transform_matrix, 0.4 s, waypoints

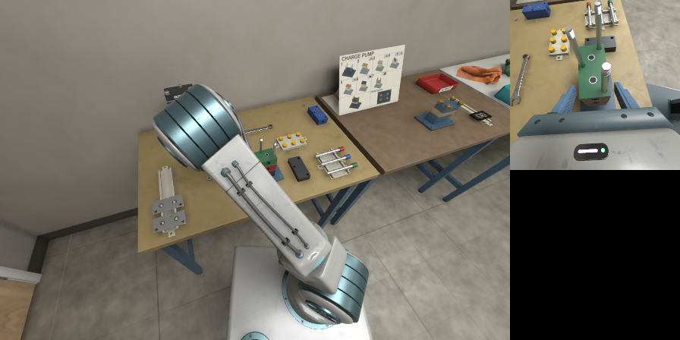R 490 193 133, 25 -67 -69, -94 -35 -1, 72. Base. Camera -3 153 733, 59 2 -80, 3 -100 0
matrix: 0.236 -0.938 0.255 0.490 -0.654 -0.347 -0.672 0.193 0.719 -0.008 -0.695 0.133; gripper: 0.072
base: 0.000 0.000 0.000

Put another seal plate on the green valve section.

matrix: -0.077 -0.994 -0.078 0.441 -0.693 0.109 -0.713 0.284 0.717 -0.001 -0.697 0.128; gripper: 0.066
